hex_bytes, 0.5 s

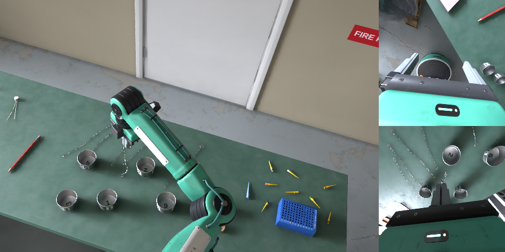R -103 961 675, -5 100 5, 65 7 -76, 1. L -568 945 485, 0 100 0, 87 0 49, 110. Camera 1138, 8 78 62, 99 -10 0

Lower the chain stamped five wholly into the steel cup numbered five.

5655214E58427F77FFFFF800800800800800800000
